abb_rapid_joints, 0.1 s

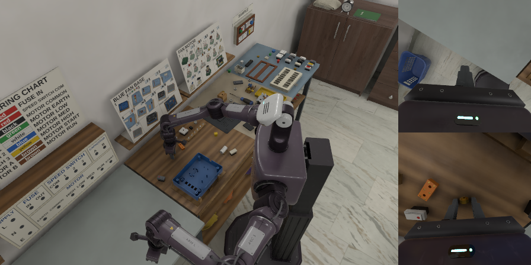R joints 72 29 -85 45 -76 -8 -75, 602 -286 21, 0 0 -100, 1 100 0, 31. L joints 122 65 -120 101 -79 3 119, 512 375 237, 20 6 -98, -7 -99 -8, 0. Torso joints 759. Base. Camera 208 722 1440, 14 -64 -76, -99 -14 -6
T_ROB_R: MoveAbsJ [71.9,29.5,-84.8,45.4,-75.7,-8.5,-75.4], vmax, fine, tool0;
T_ROB_R: g_MoveTo 31.4;
T_ROB_L: MoveAbsJ [121.6,64.8,-119.6,101.0,-79.5,3.0,119.4], vmax, fine, tool0;
T_ROB_L: g_MoveTo 0.0;
Set_torso [758.7];
Set_base [0.0,0.0,0.0];

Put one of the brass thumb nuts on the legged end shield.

T_ROB_R: MoveAbsJ [71.9,29.3,-84.8,45.0,-75.8,-8.4,-75.5], vmax, fine, tool0;
T_ROB_R: g_MoveTo 0.4;
Set_base [0.0,-0.1,0.0];
